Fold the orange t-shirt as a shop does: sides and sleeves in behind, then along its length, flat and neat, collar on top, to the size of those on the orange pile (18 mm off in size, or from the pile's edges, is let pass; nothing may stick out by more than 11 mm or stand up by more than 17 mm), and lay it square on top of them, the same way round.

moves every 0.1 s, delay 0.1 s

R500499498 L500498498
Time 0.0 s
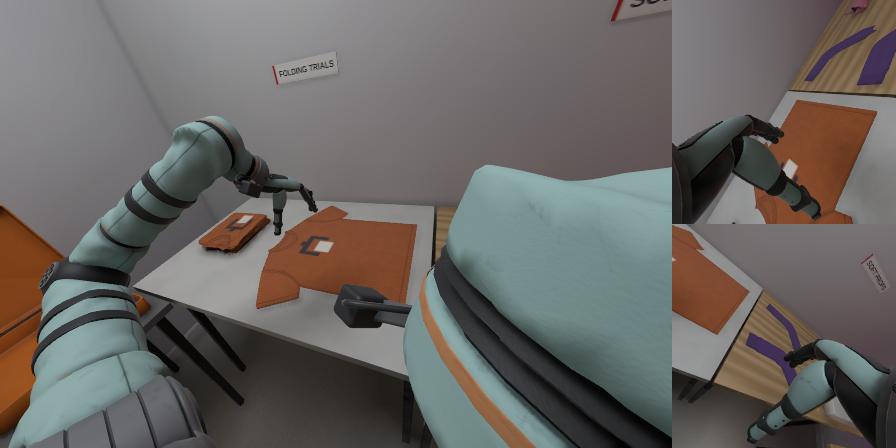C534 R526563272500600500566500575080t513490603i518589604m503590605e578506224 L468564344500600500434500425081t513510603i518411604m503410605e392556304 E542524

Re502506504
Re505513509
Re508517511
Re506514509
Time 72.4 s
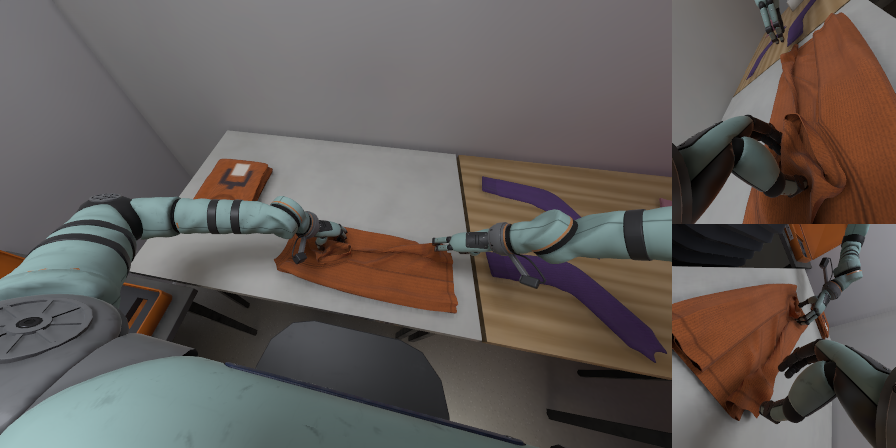C558 R568630305506595530402500519043t513511604i518568606m504568605e621532256 L494643316500600501409500459040t513487604i518434605m504434605e402581296 E512552

L502499489
L502499488
L501499488
L502499489
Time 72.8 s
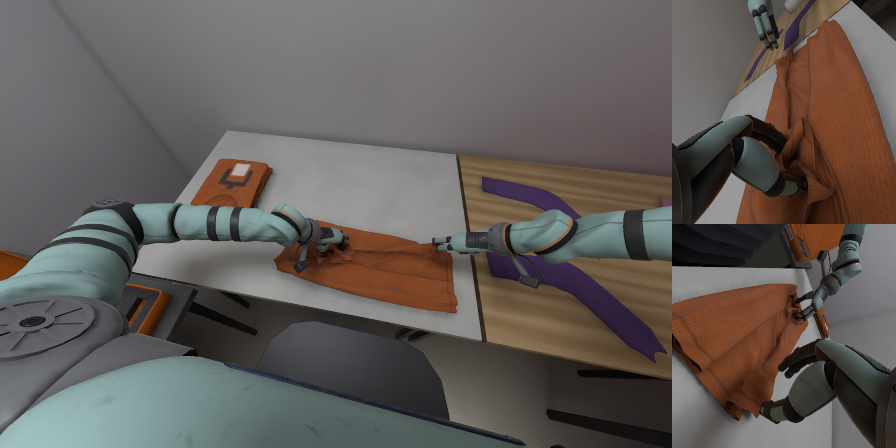C558 R568630305506595530402500519043t513511604i518568606m504568605e621532256 L495643311500600501409500459040t513487604i518434605m504434605e402584295 E512552

L502499489
L502499488
L502498488
L502498489
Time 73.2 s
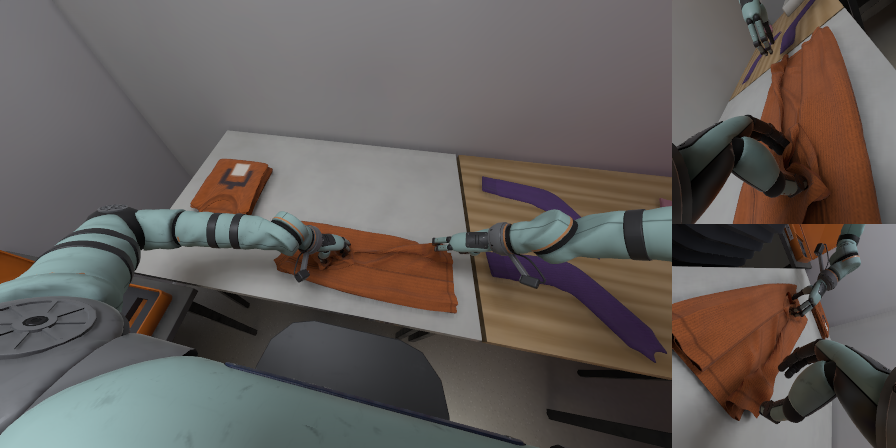C558 R568630305506595530402500519043t513511604i518568606m504568605e621532256 L496643306500600500409500459040t513487604i518434605m504434605e402586293 E512552

L502498489
L501498488
L501499488
L502499490
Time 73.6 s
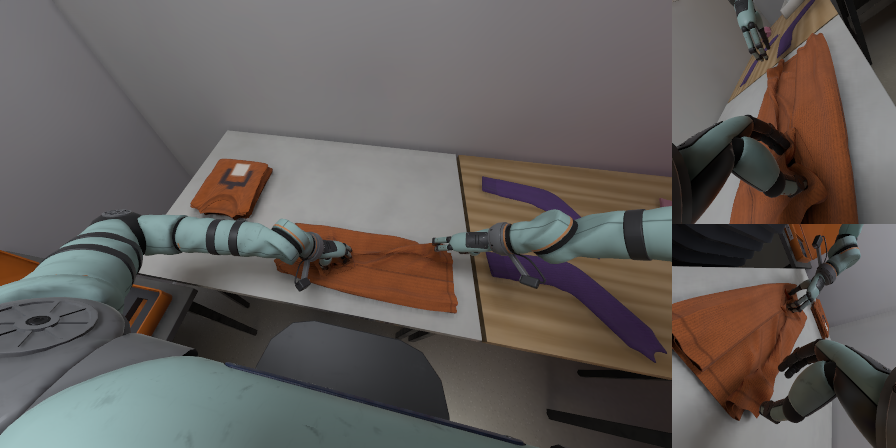C558 R568630305506595530402500519043t513511604i518568606m504568605e621532256 L497643301500600501409500459040t513487604i518434605m504434605e402588292 E512552

L502498492
L501498494
L500499495e501498502
Le500497502
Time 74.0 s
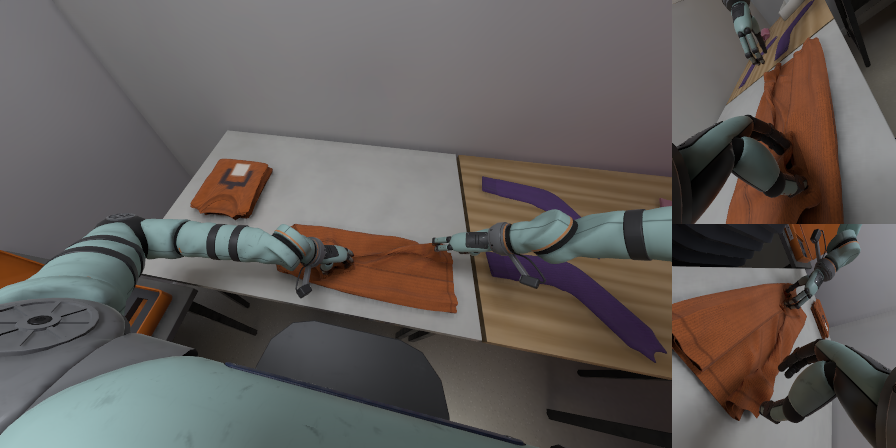C558 R568630305506595530402500519043t513511604i518568606m504568605e621532256 L497643299500600500409500459040t513487604i518434605m504434605e403590291 E512552

hold
hold
L500495500
L500491500
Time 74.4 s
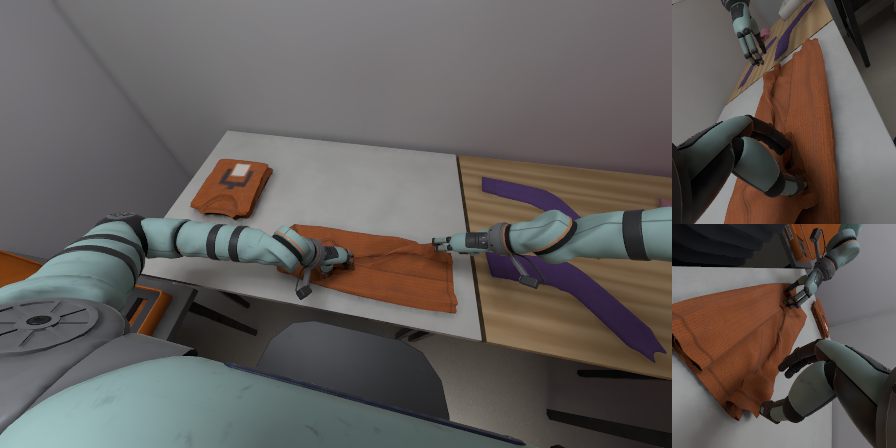C558 R568631305506595530402500519043t513511604i518568606m504568605e621532256 L497643298500600500409500459040t513487604i518434605m504434605e403589292 E512552

L499488501
L498485501
L498484502
L496484504
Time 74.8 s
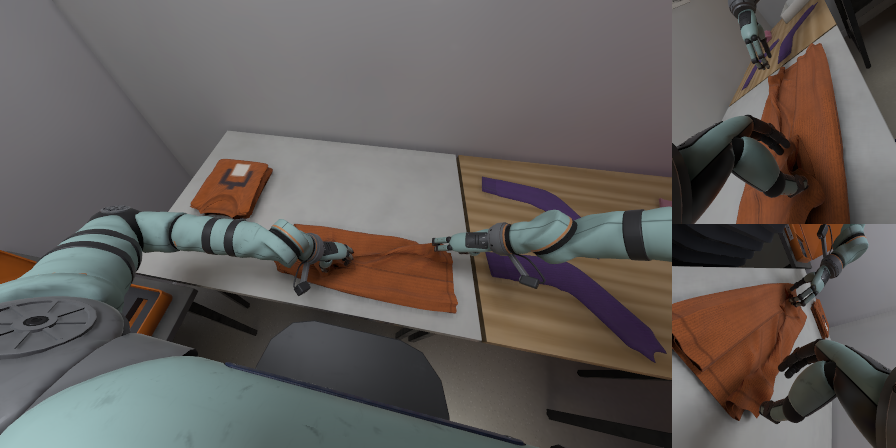C558 R568631305506595530402500519043t513511604i518568606m504568605e621532256 L497638299500600501409500459040t513487604i518434605m504434605e402587293 E512552

L490484507
L484483509
L478483511
L475485512
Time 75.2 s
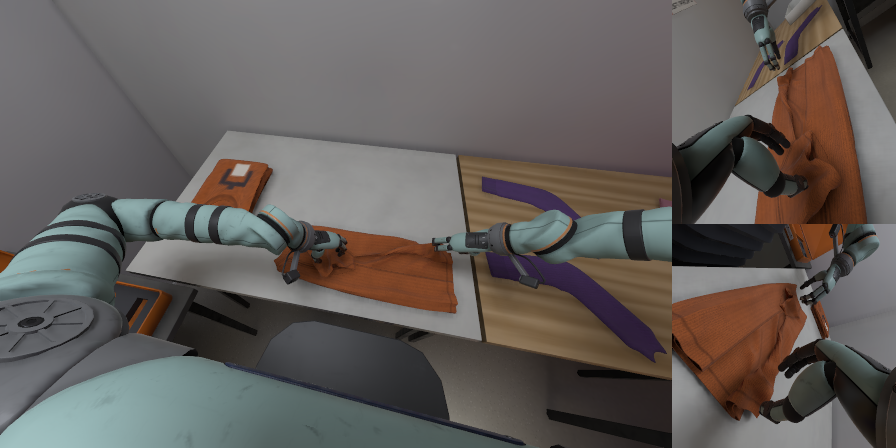C558 R568631305506595530402500519043t513511604i518568606m504568605e621532256 L492631303500600501409500459040t513487604i518434605m504434605e398579294 E512552

L474488514
L474491514
L475494514
L476495514
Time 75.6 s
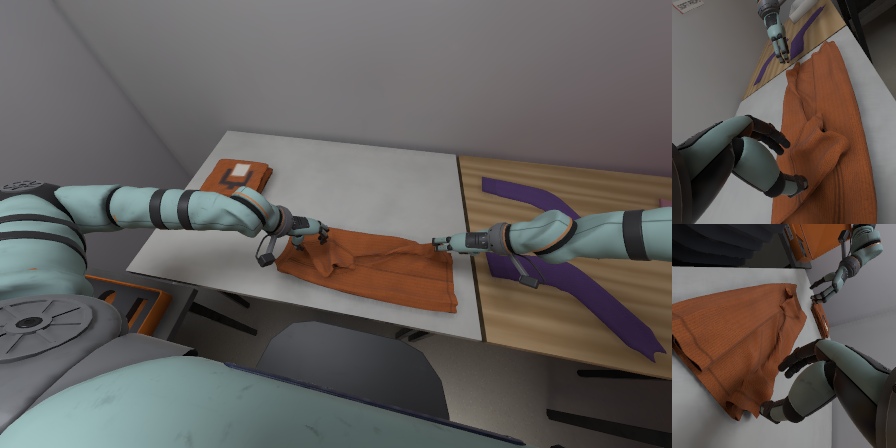C558 R568631305506595530402500519043t513511604i518568606m504568605e621532256 L481627309500600501409500459040t513487604i518434605m504434605e389568291 E512552

L477496514
L477496514
L477496514
L477497515
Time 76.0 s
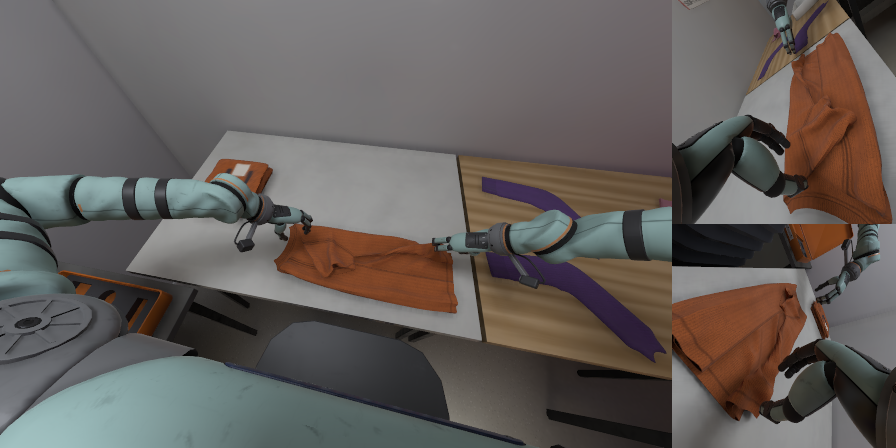C558 R568631305506595530402500519043t513511604i518568606m504568605e621532256 L470625316500600500409500459040t513487604i518434605m504434605e383559286 E512552

L476497515
L476497516
L477497516
L478498515
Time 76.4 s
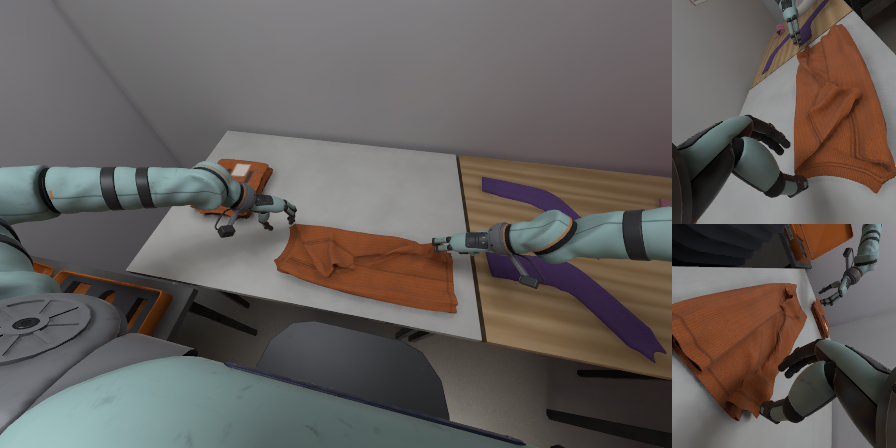C558 R568631305506595530402500519043t513511604i518568606m504568605e621532256 L460624323500600500409500459040t513487604i518434605m504434605e380553282 E512552

L481498513500500500500
L484498510
L488498507
L492499505
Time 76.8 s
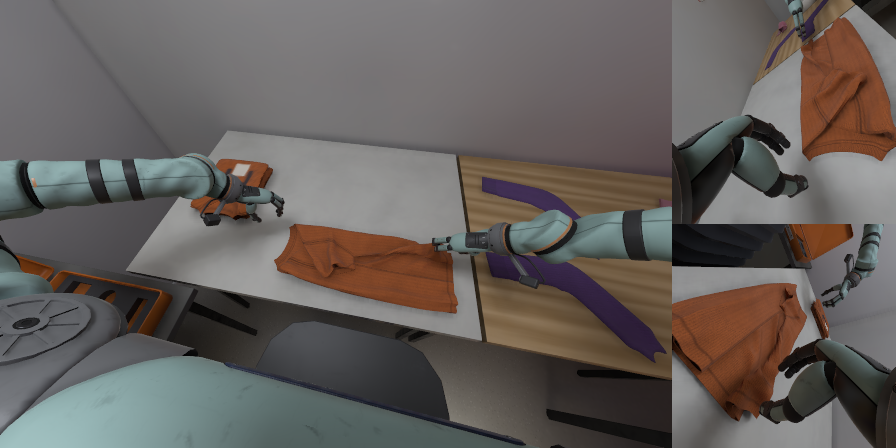C558 R568631305506595530402500519043t513511604i518568606m504568605e621532256 L452624329500600500409500459040t513487604i518434605m504434605e378550280 E512552

L496499502
L499498500
hold
hold
hold
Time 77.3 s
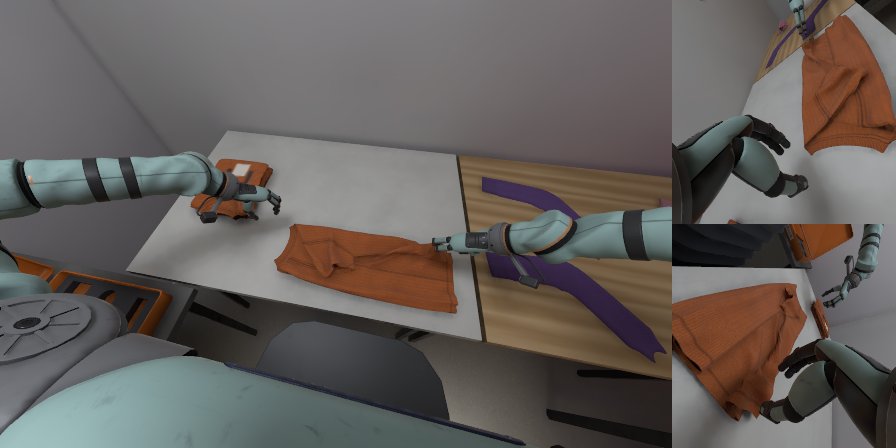C558 R568631305506595530402500519043t513511604i518568606m504568605e621532256 L450624330500600500409500459040t513487604i518434605m504434605e378549279 E512552

hold
L501499498
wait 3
Rt504502501i500503500m500501500
Rt524513499i501516498m500510502
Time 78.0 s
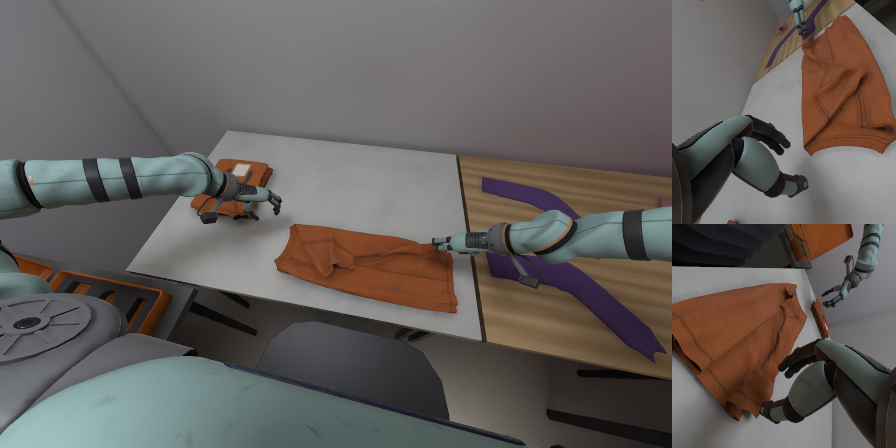C558 R568631305506595530402500519043t513511604i518568606m504568605e621532256 L450624330500600500409500459040t513487604i518434605m504434605e378549279 E512552

Rt541533489i503535490m500532500
Rt541550474i504540484m500549489
Rt518558463i503535480m500547480
Rt495548466i502520485
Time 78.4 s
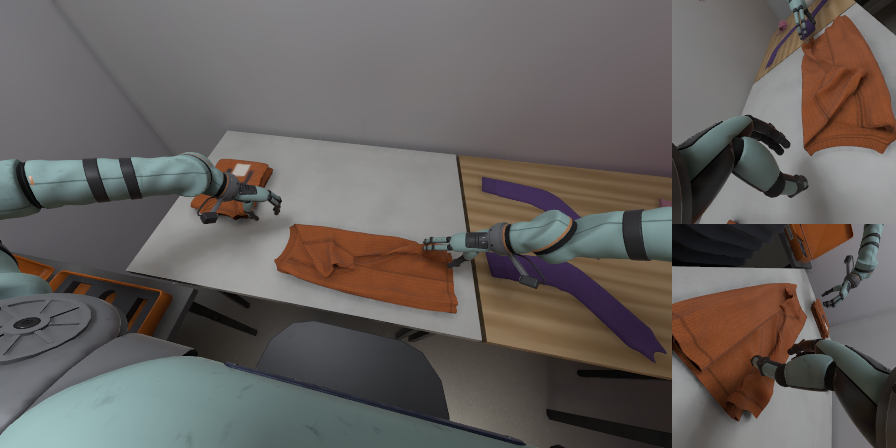C558 R568631305506595530402500519047t553539596i520599598m503598605e621532256 L450624330500600500409500459040t513487604i518434605m504434605e378549279 E512552

Rt487528480
Rt495510491i500501498
Rt496502499i499486508m500493505
Rt501499501i498467510m500472513
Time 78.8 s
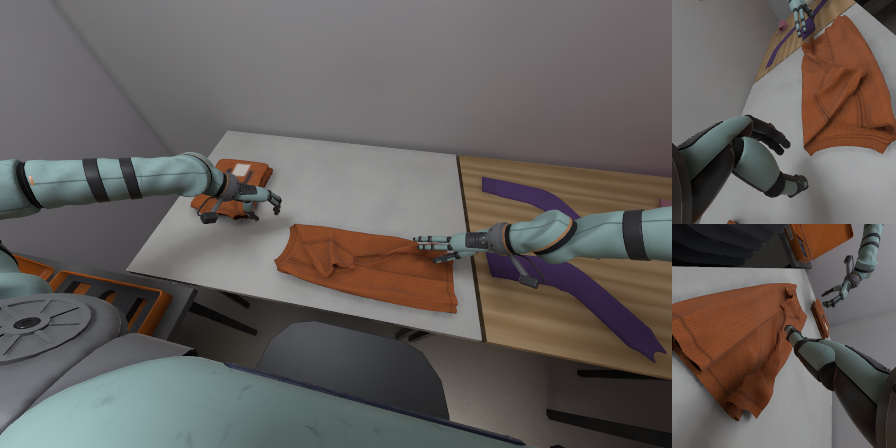C558 R568631305506595530402500519024t552585563i522617586m503627588e621532256 L450624330500600500409500459040t513487604i518434605m504434605e378549279 E512552

Rt502496504i498457503m501454509
Ri499466494m501458500
Rt503497502i499483494m500474495
Ri500494496
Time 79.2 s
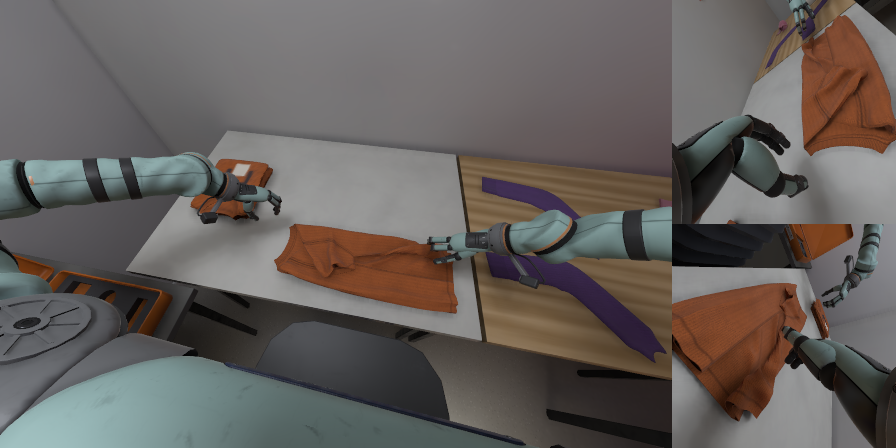C558 R568631305506595530402500519000t553581566i520571590m504579597e621532256 L450624330500600500409500459040t513487604i518434605m504434605e378549279 E512552

Rt501499501i500498499m500494497
Rm500497498
R500499499500501500500
R501499499500503501500
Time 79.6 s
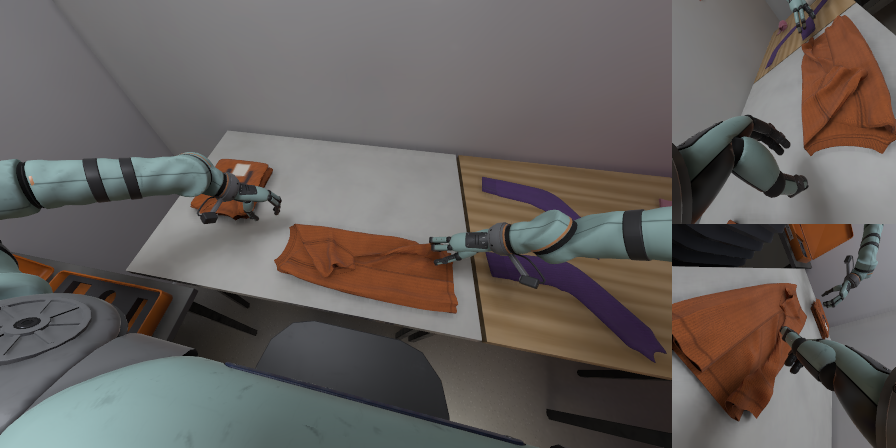C558 R568631305506595530402500519000t554580567i520568588m504571594e621532256 L450624330500600500409500459040t513487604i518434605m504434605e378549279 E512552

R502499500499504501500
R502499501499506501500
R503499501499508501500
R503499501498510502500
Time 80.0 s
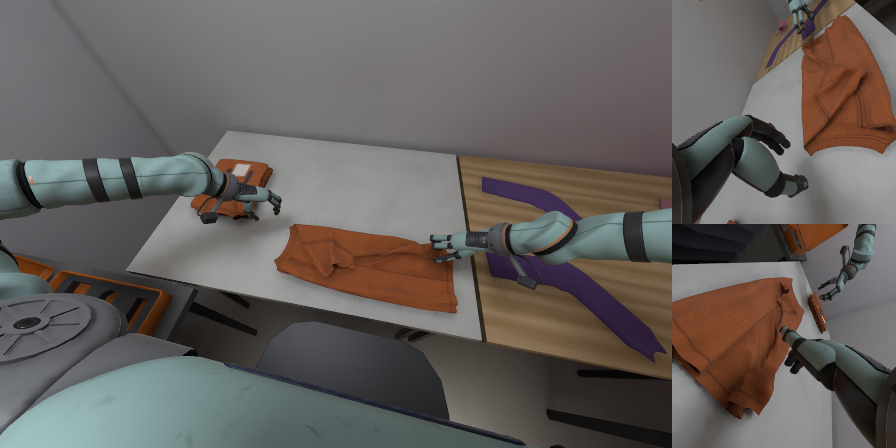C558 R569631306507596529404499527000t554580567i520568588m504571593e622533255 L450624330500600500409500459040t513487604i518434605m504434605e378549279 E512552

R503499502498512503500
R503499502498513503500
R503500502498513502500
R503500503498514502500
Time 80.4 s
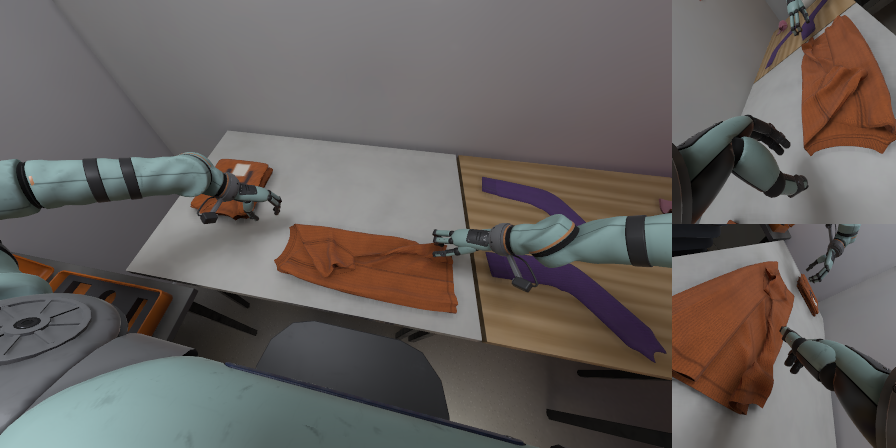C558 R570631307508597524411497545000t554580567i520568588m504571593e623534254 L450624330500600500409500459040t513487604i518434605m504434605e378549279 E512552

R502500503498514503500
R502501503499514503500
R502501503499514502500
R502501502498514502500e499503503
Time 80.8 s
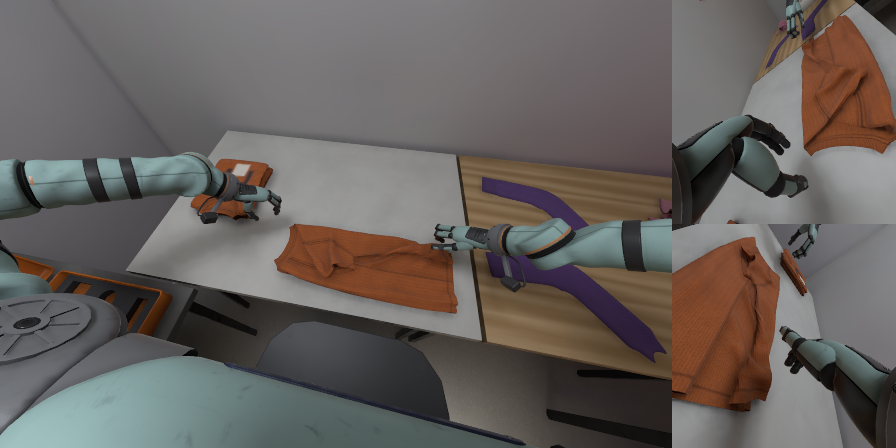C558 R572632309509598519423495563000t554580567i520568588m504571593e624536253 L450624330500600500409500459040t513487604i518434605m504434605e378549279 E512552

R502501503498514503500
R501501503498514503500
R501501503498514502500
R501501503498513502500
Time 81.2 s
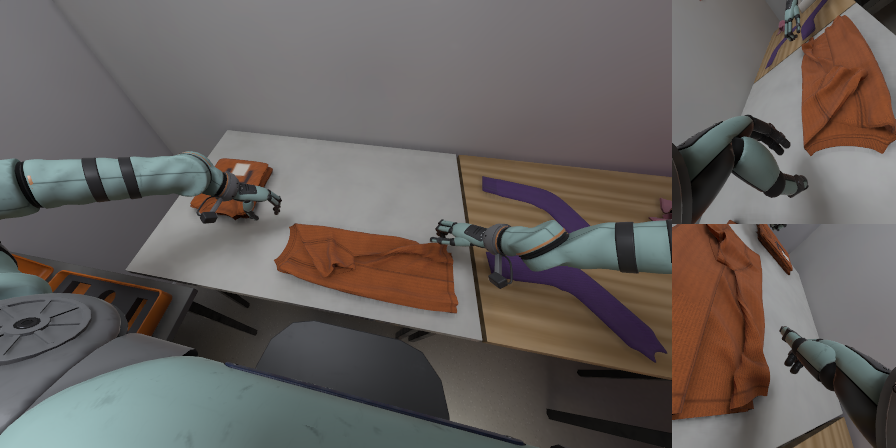C558 R572633310509599513438495578000t554580567i520568588m504571593e624538254 L450624330500600500409500459040t513487604i518434605m504434605e378549279 E512552

R501501503498513503500
R501502503498514503500
R501502503499514502500
R500502503499514501500e496504508
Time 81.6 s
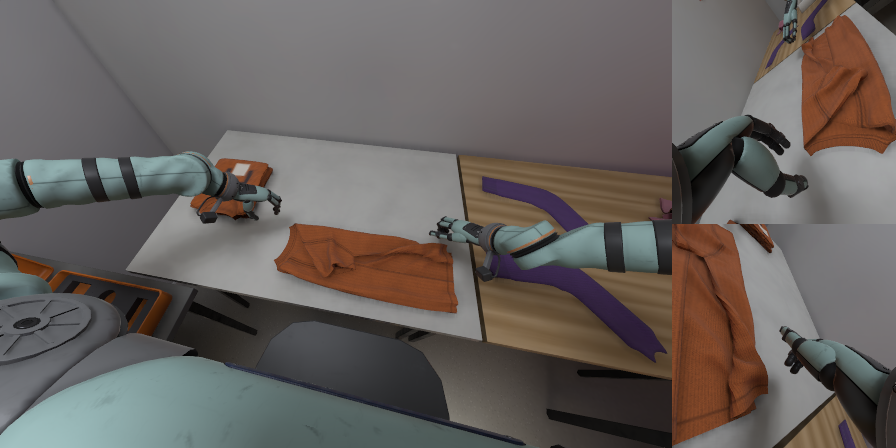C558 R573634312507599508456496590000t554580567i520568588m504571593e623540255 L450624330500600500409500459040t513487604i518434605m504434605e378549279 E512552

R498501504499514500500
R497501505499514500500
R496501505499515500500
R495502505499514500500
